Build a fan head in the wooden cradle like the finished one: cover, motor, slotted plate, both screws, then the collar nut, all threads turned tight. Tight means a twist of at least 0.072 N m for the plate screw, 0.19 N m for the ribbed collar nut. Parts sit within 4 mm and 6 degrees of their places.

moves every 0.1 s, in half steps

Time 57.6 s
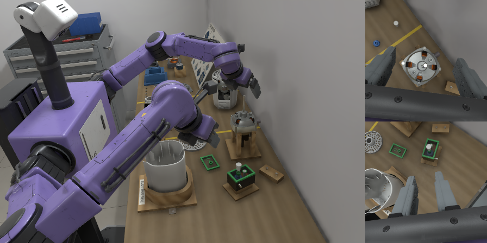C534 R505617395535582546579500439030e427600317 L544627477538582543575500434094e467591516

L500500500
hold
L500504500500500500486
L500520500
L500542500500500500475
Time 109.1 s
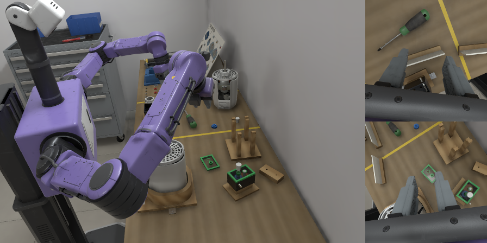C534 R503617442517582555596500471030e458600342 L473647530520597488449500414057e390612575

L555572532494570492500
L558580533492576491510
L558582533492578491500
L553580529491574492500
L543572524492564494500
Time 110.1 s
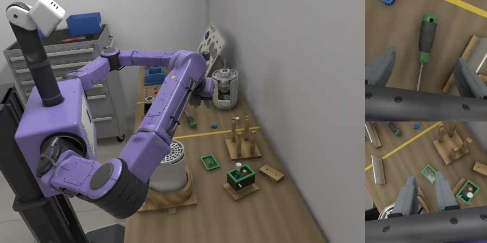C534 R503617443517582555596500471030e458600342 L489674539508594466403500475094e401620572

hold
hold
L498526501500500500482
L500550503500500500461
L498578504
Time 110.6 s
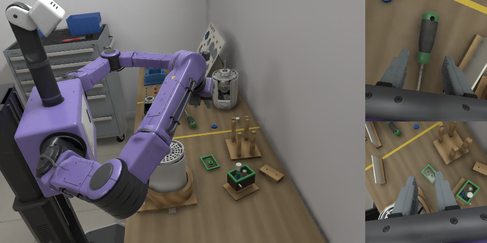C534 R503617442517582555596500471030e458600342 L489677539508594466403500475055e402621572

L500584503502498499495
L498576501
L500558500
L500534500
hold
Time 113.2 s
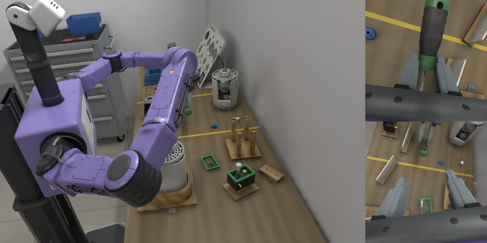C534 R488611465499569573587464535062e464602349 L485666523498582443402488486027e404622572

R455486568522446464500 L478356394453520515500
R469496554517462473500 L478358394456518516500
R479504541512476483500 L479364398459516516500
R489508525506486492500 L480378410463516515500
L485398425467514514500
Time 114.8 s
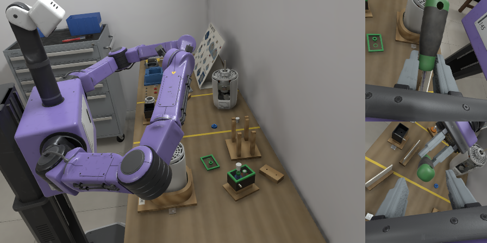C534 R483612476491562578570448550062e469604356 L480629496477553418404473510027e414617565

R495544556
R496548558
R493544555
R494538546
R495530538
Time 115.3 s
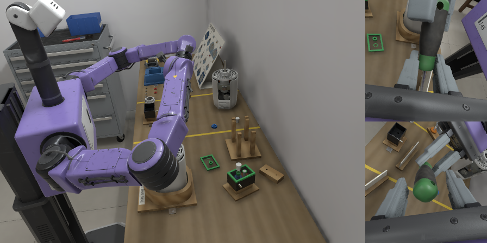C534 R481622488491561578569448549062e472606364 L480630496477553418404473510027e414617565

R496518524
hold
hold
hold
R499500498500500500460
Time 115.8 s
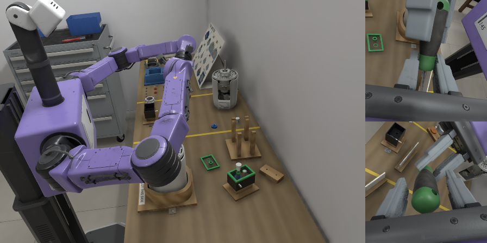C534 R481624491491561578569447549062e473606367 L480630496477553418404473510027e414617565

R500500500500500500460
R500500500500500500460
R500500500500500500467
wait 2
L499500498500500500532
hold
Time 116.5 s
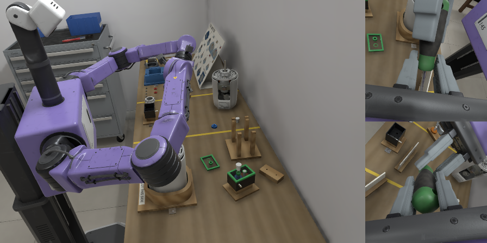C534 R481624491491561578569447549033e473606367 L480630496477553418404473510044e414617565

hold
R500498500
L503492513
L510478534
L518466553503494497500
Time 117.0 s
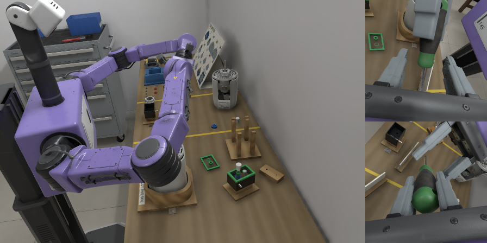C534 R481624491491561578569447549033e473606367 L481628499477553418404473509059e414617565

L522462562508482494500
L527464561515464490500
L530470558524444485500
R496496485496498495500 L532476554531430485500
R489488462488492489500 L532478554537422485500
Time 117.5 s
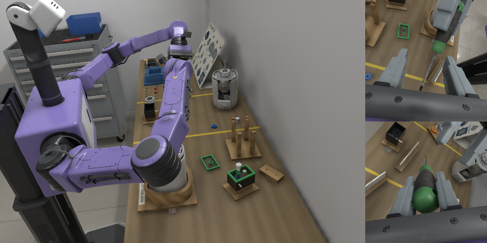C534 R481624490491562578569447550033e473606366 L487622511507565424405481476059e407613569

R480476428475484479500 L529478554538420489500e438484525
R470462395462474469500 L526478554536424494500
R463450370451468465500 L522480549533430496500
R459442355444460463500 L518484544527442498500
R455438348440456464500 L514488535523454499500
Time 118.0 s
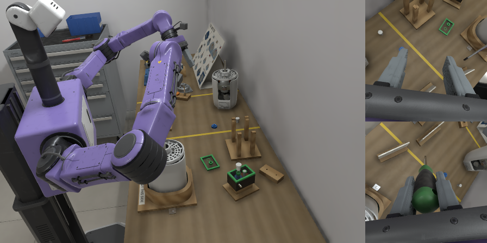C534 R475616468494583555545453576033e467596359 L491618521540579454428496431059e397609572

R455436345439452467500 L509492526517466502500
R456438342439450473500 L506494516511478501500
R456442342440450477500 L502498509
R458454348442452483500
R463468364447458486500
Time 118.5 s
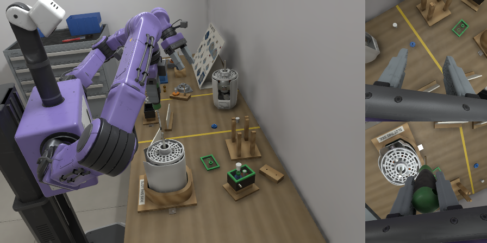C534 R466605437499599516508484598033e454583352 L492617524545582464438501422059e396606572

R472490394458466493500
R484512433473478496500
R492524468486488499500
R498520488
hold
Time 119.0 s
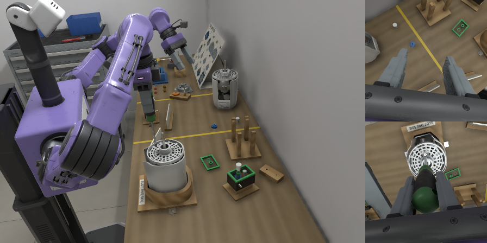C534 R463606425500600501495499600033e448580348 L492617524545582464438500422059e396606572

hold
hold
R500506500500498500500
R500514500500494500500
R500520500500492500500
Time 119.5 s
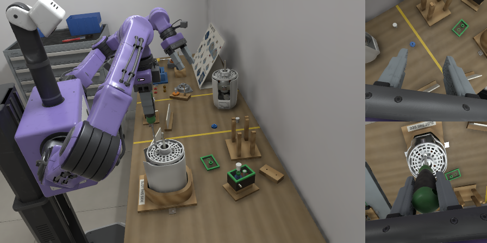C534 R463607425500600501494499600033e448581347 L492617524545582464438500422059e396606572

R498520501500492500500
R498518501
R500516500500504500500
R500512500500546500500
R502510499502592499500
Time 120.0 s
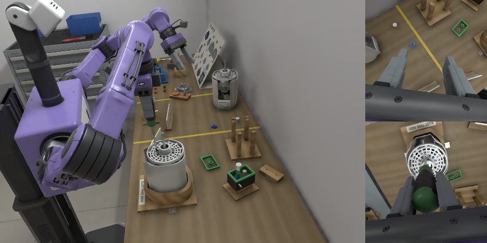C534 R463611425500600501496499600033e449582347 L492617524545582464438501422059e396606572

R502510499500630500500
R503508500500646500500
R503508500500650500500
R503508500500652500500
R502508499500652500500
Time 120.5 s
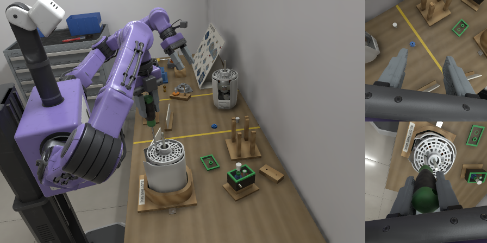C534 R463611426501600500586499552033e449582347 L492617524545582464438501422059e396606572

R502508499500652500500e508508501
R502508499501650502500
R502508499501650502500
R502508499501652502500
R500508500501652502500
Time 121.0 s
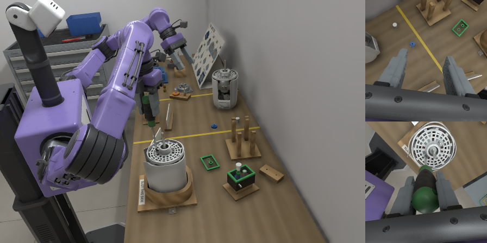C534 R463611425501600499587499451033e450583347 L492617524545582464438501422059e396606572

R500508500500652500500
R500508500501652502500
R500508500501652502500
R502508499501652502500
R500508500501652502500
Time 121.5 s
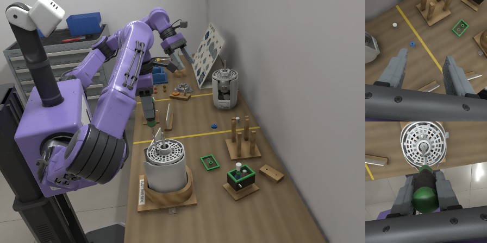C534 R463611425501600499511499401033e450583347 L492617524545582464438501422059e396606572

R501508502501652502500e512512498
R501508502501652502500
R501508502501650502500
R503508500501650502500
R500508500501650502500
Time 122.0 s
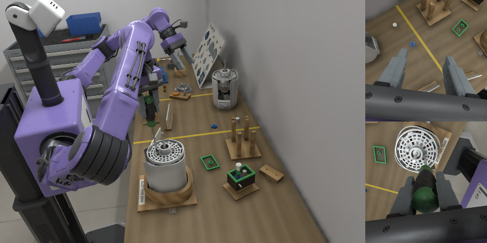C534 R463611425500600499419499442033e452584348 L492617524545582464438501422059e396606572

R501508502503652500500
R500508500503652500500
R501508502503652500500
R503508500501644502500
R503508500501604502500
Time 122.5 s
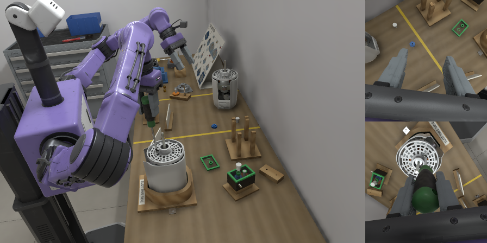C534 R463611425500600500409500542033e452585347 L492617524545582464438501422059e396606572

R503508500501558502500
hold
hold
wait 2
R501502502
R501496502500492500500
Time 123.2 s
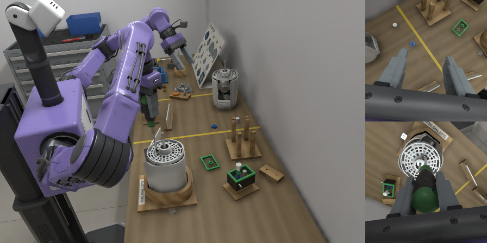C534 R463611425500600501423499563033e452585347 L492617524545582464438501422059e396606572

R501494502500452500500
R500494500500404500500
R500494500500364500500
R500498500500348500500
R500498500500344500500e500498503
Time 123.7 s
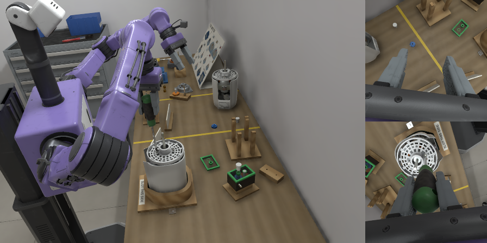C534 R463610425499600500401499517033e451584347 L492617524545582464438500422059e396606572

R502500499500344500500
R502500499500342500500
R500500500500342500500
R500500500499342498500
R500500500499342498500
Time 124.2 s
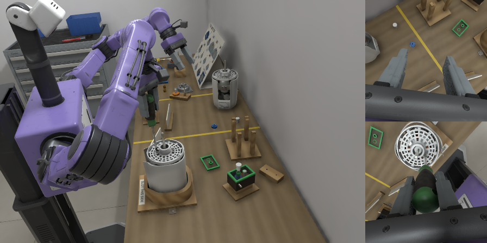C534 R463610425499600499450499413033e451583348 L492617524545582464438500422059e396606572

R500500500499342498500
R500498500500342500500
R500498500500342500500
R500498500500342500500
R500500500500342500500
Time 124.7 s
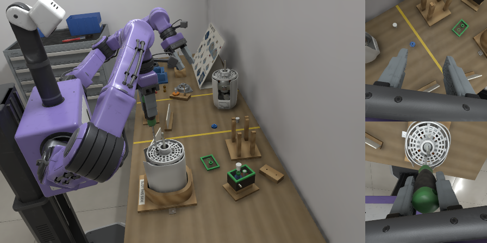C534 R463610425501600499556499417033e450582348 L492617524545582464438500422059e396606572

R500500500500342500500
R500500500500342500500
R500500500500342500500
R499500498500344500500
R500500500500344500500e503504497
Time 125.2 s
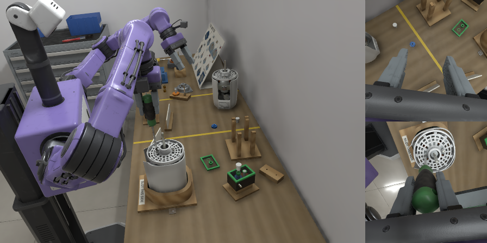C534 R464610425501600500600499502033e449582347 L492617524545582464438500422059e396606572

R498498501500342500500
R498500501499350498500
R500506500499390498500
R500512500500448500500
R500512500500528500500
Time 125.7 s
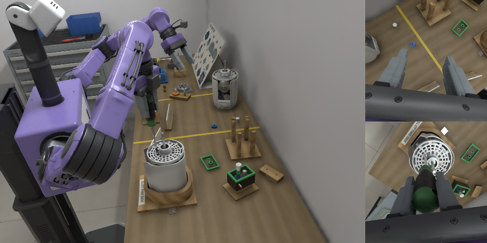C534 R463611425501600501554499584033e449582347 L492617524545582464438500422059e396606572

R500510500500592500500
R500508500500636500500
R503508500500654500500
R502508499500660500500
R502508499501660502500e508508501
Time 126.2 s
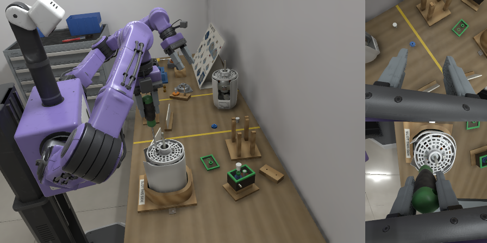C534 R463611425501600500598499521033e449582347 L492617524545582464438501422059e396606572

R502508499500660500500
R502508499501660502500
R502508499501660502500
R500508500500660500500
R500508500500660500500
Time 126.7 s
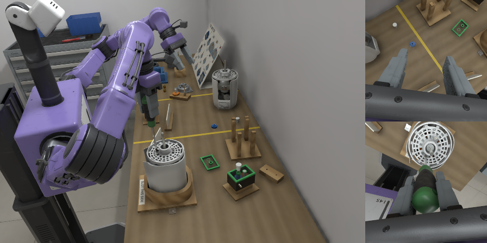C534 R463611425501600499571499429033e450583347 L492617524545582464438501422059e396606572

R500510500500660500500
R500510500501660502500
R500510500501660502500
R502510499501660502500e512514498
R501510502501662502500
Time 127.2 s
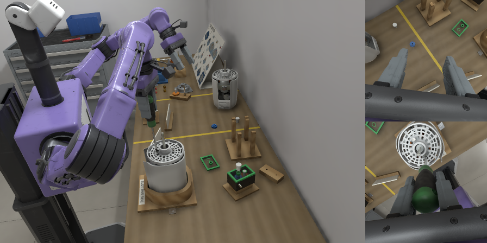C534 R463611425500600499458499409033e450583347 L492617524545582464438501422059e396606572

R501510502501662502500
R501510502501662502500
R500510500503660500500
R502510499503660500500
R503510500503660500500
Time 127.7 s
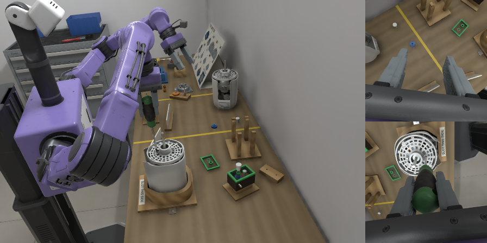C534 R463611425500600500400500498033e452584347 L492617524545582464438501422059e396606572

R503510500501652502500
R503510500501610502500
R503510500501562502500
hold
hold
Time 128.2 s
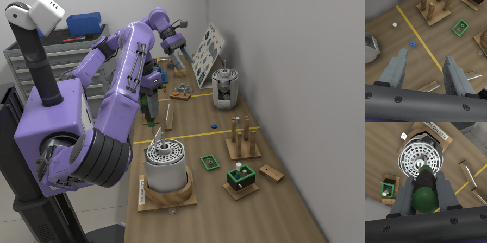C534 R463611425500600501422499562033e452585347 L492617524545582464438501422059e396606572

hold
R501510502500502500500
hold
hold
hold
R502502499
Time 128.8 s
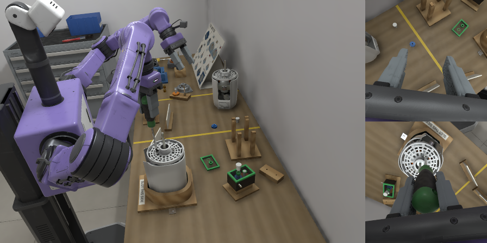C534 R463611425500600500423500563033e452585347 L492617524545582464438501422059e396606572

R502494499501494502500
R502494499501452502500
R500494500500404500500
R498496501499364498500
R498498501499348498500
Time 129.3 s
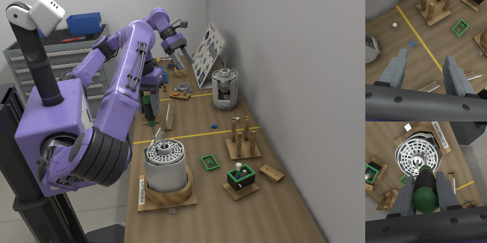C534 R463610425499600500401499517033e451584347 L492617524545582464438501422059e396606572

R500498500500344500500
R502500499500342500500
R502500499500342500500
R500500500500342500500e500500503
R500498500500342500500
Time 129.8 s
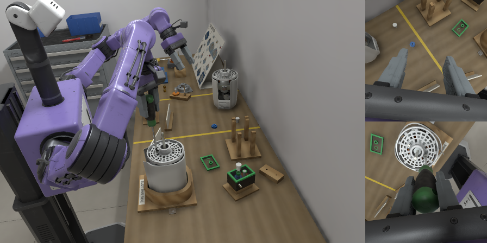C534 R463610425499600499441499419033e451583347 L492617524545582464438500422059e396606572

R500498500500342500500
R500500500500342500500
R500500500500342500500
R500500500500342500500
R500500500500342500500
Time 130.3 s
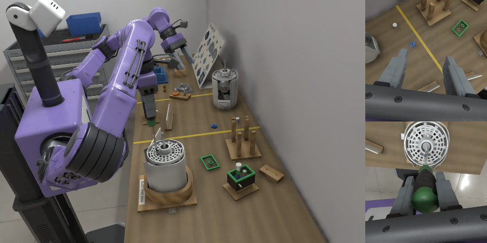C534 R463610425500600499536499407033e450582348 L492617524545582464438501422059e396606572

R500500500500342500500
R500500500500342500500
R500498500502342499500
R500498500500342500500
R500498500500342500500
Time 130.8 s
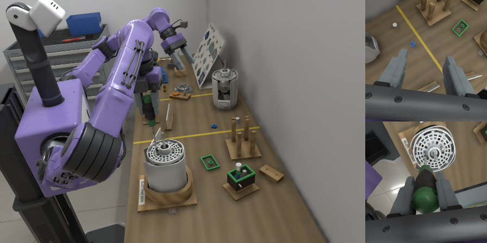C534 R464610425501600500600499502033e449582347 L492617524545582464438500422059e396606572

R500500500500342500500
R498500501500342500500
R498502501500350500500
R497506500500392500500
R499512498500448500500
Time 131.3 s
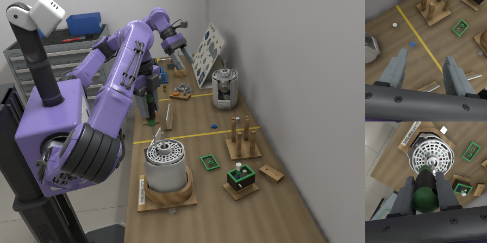C534 R463611425501600501554499584033e448582347 L492617524545582464438500422059e396606572

R500512500500528500500e509510498
R501510502500592500500
R503510500500636500500
R503508500500654500500
R502508499500660500500
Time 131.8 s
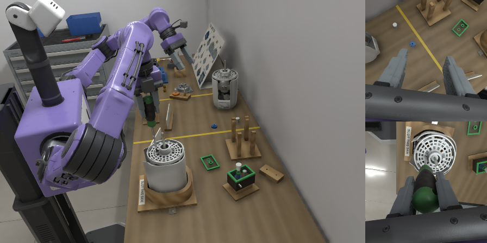C534 R463611425501600500595499532033e449582347 L492617524545582464438501422059e396606572

R502508499500660500500
R502508499500660500500
R502508499501660502500
R502508499501660502500
R502508499501660502500e510510500
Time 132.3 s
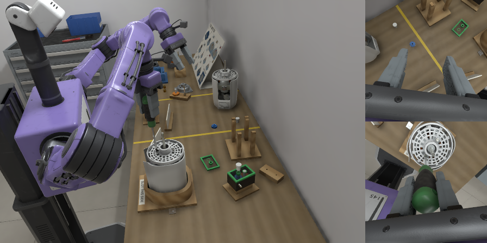C534 R463611425501600499571499429033e449582347 L492617524545582464438501422059e396606572

R500508500500660500500
R500508500500660500500
R500508500501660502500
R500508500501660502500
R500508500501660502500
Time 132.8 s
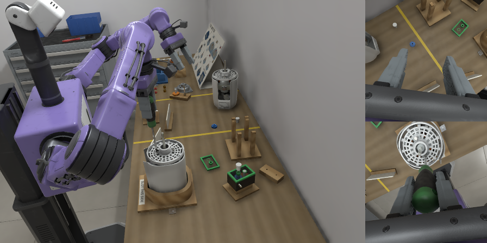C534 R463611425500600499479499402033e450583347 L492617524545582464438501422059e396606572

R501508502501660502500
R501508502501660502500
R501508502501662502500
R501508502501662502500
R501508502501660502500e510516497
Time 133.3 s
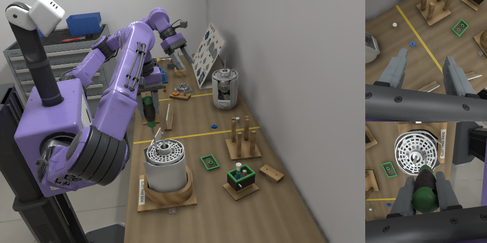C534 R463611425499600500401499487033e451584347 L492617524545582464438501422059e396606572

R501508502501660502500
R501508502501652502500
R503508500501612502500
hold
hold
